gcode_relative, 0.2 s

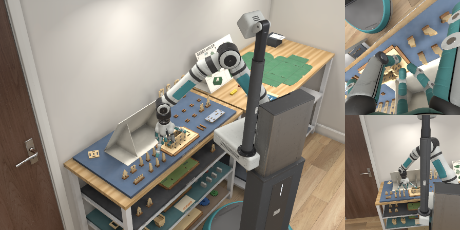R 319 407 130, 4 -9 -100, 95 30 1, 20, tips 0 -18 147, 113 -36 129, 11 15 146, -11 15 146, -113 -37 129. Base. Camera -1073 1237 1461, 69 -43 -58, -54 -84 -1

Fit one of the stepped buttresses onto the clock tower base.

G91 G1 X-12.1 Y22.6 Z-15.2 A-1.2 B0.0 C0.0 S20.2
